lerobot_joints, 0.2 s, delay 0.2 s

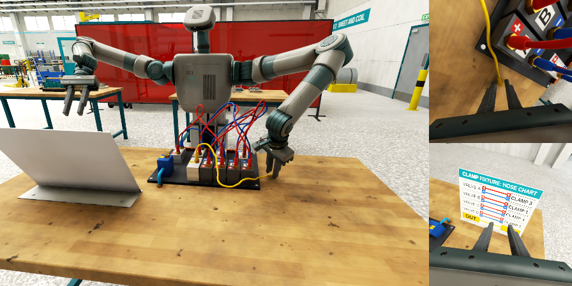R joints 23 109 -25 138 -112 37 47, 515 -429 1129, 73 16 -67, 21 -98 0, 40. L joints 112 45 -144 108 -65 68 173, 452 345 889, -41 3 -91, -70 -65 30, 24. Torso joints 730. Base. Camera 1287 225 1327, -93 -13 -36, -14 99 0
{"right_j1.pos": 23.1, "right_j2.pos": 109.1, "right_j3.pos": -24.7, "right_j4.pos": 137.9, "right_j5.pos": -112.2, "right_j6.pos": 36.8, "right_j7.pos": 46.7, "right_grip.pos": 32, "left_j1.pos": 112.1, "left_j2.pos": 44.6, "left_j3.pos": -143.9, "left_j4.pos": 107.6, "left_j5.pos": -64.5, "left_j6.pos": 67.5, "left_j7.pos": 172.7, "left_grip.pos": 19, "t1.pos": 729.8, "forward.pos": 0.0, "left.pos": 0.0, "turn_left.pos": 0.0}

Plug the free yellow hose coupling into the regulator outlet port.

{"right_j1.pos": 23.1, "right_j2.pos": 109.2, "right_j3.pos": -24.8, "right_j4.pos": 137.9, "right_j5.pos": -112.2, "right_j6.pos": 36.8, "right_j7.pos": 46.7, "right_grip.pos": 32, "left_j1.pos": 112.2, "left_j2.pos": 43.5, "left_j3.pos": -145.6, "left_j4.pos": 108.0, "left_j5.pos": -64.7, "left_j6.pos": 65.2, "left_j7.pos": 172.8, "left_grip.pos": 19, "t1.pos": 730.0, "forward.pos": 0.1, "left.pos": -0.2, "turn_left.pos": 0.0}
